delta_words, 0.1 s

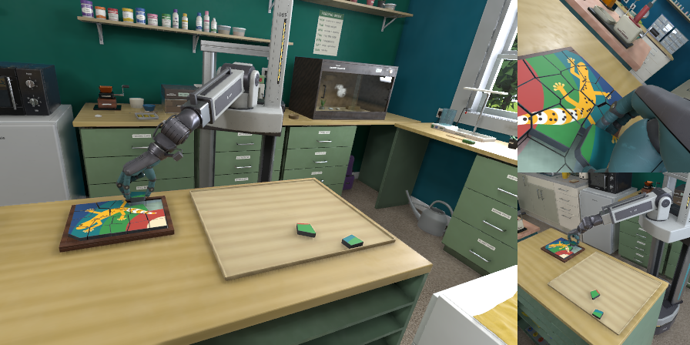R -345 438 801, -9 99 -6, -83 -11 -54, 45, tips 14 15 122, 24 74 123, 6 76 123, -8 29 64, -18 31 57. Base. Camera 490, 4 38 92, 100 -9 0

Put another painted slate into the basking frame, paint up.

R down 6 ccw 1 close 15t500512498i500495500m500491498r499500499l501500501 B500500500
